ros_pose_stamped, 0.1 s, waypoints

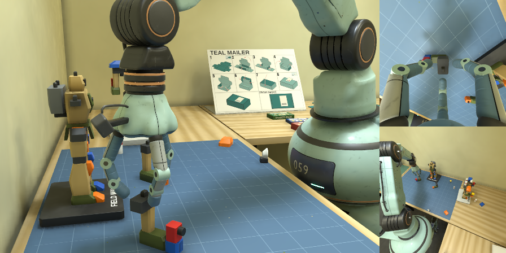R 534 143 872, 3 2 -100, 4 -100 -2, 47, tips 0 -32 146, 27 16 146, -27 16 146. Base. Camera 719 646 1099, -45 -86 -23, -89 46 0
pose: {position: {x: 0.5342, y: 0.1434, z: 0.8722}, orientation: {x: -1.000, y: -0.018, z: -0.016, w: 0.008}}
gripper: {position: 0.0470}
thumb: {thumb_x: 0.0000, thumb_y: -0.0318, thumb_z: 0.1462}
index: {index_x: 0.0269, index_y: 0.0155, index_z: 0.1460}
middle: {middle_x: -0.0274, middle_y: 0.0156, middle_z: 0.1459}
base: {forward: 0.0000, left: 0.0000, turn_left: 0.000}

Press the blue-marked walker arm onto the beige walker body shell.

pose: {position: {x: 0.5344, y: 0.1435, z: 0.8624}, orientation: {x: -1.000, y: -0.018, z: -0.017, w: 0.008}}
gripper: {position: 0.0493}
thumb: {thumb_x: 0.0000, thumb_y: -0.0325, thumb_z: 0.1471}
index: {index_x: 0.0284, index_y: 0.0167, index_z: 0.1471}
middle: {middle_x: -0.0288, middle_y: 0.0163, middle_z: 0.1468}
base: {forward: -0.0001, left: 0.0002, turn_left: 0.000}
